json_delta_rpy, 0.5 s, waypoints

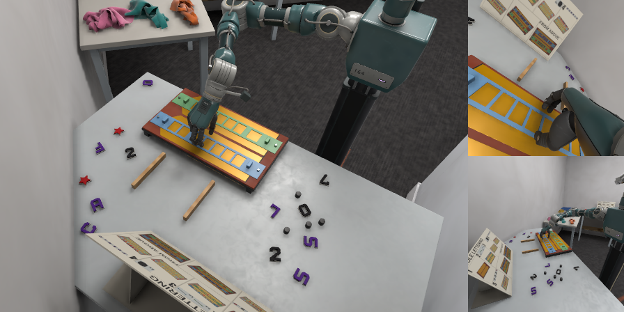R 510 -364 36, 0 0 -100, 100 -6 0, 45, tips 15 17 124, 24 77 125, 7 77 125, -10 40 66, -21 39 60. Base. Camera 1106 47 886, -54 -27 -79, -52 85 6

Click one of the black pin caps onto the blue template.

{"arm": {"position": {"x": 29.5, "y": 89.9, "z": 24.3}, "rotation": {"roll": 0.2, "pitch": 0.1, "yaw": 15.1}, "grip": 0.29, "thumb": {"thumb_x": 0.0, "thumb_y": 10.0, "thumb_z": -0.5}, "index": {"index_x": 0.0, "index_y": -8.2, "index_z": 0.0}, "middle": {"middle_x": 0.0, "middle_y": -8.8, "middle_z": -0.5}, "ring": {"ring_x": 0.0, "ring_y": 0.0, "ring_z": -0.5}, "little": {"little_x": 0.0, "little_y": -1.0, "little_z": 0.0}}, "base": {"forward": -0.2, "left": -0.1, "turn_left": 0.0}}
